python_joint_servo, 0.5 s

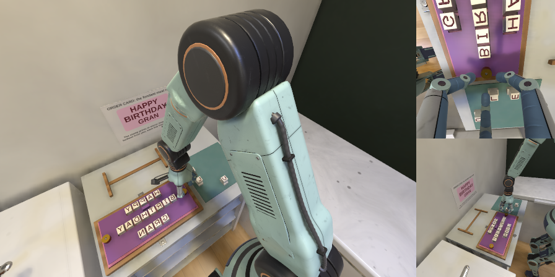R joints -9 21 127 -3 25 47, 366 59 907, 0 0 -100, 81 -58 0, 44, tips 0 -30 147, 26 15 147, -26 15 147. Torso joints 292. Base. Camera 37 165 1544, 56 -39 -73, -57 -82 0
arm.servo_j([-0.156, 0.365, 2.215, -0.052, 0.444, 0.826])
arm.gripper.move(0.044)
arm.move_thumb(0.000, -0.030, 0.147)
arm.move_index(0.026, 0.015, 0.147)
arm.move_middle(-0.026, 0.015, 0.147)
torso.move(0.292)
base.move(0.000, 0.000, 0.000)

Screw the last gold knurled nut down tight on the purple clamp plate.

arm.servo_j([-0.091, 0.113, 2.273, -0.025, 0.637, 0.734])
arm.gripper.move(0.104)
arm.move_thumb(0.000, -0.060, 0.147)
arm.move_index(0.052, 0.030, 0.147)
arm.move_middle(-0.052, 0.030, 0.147)
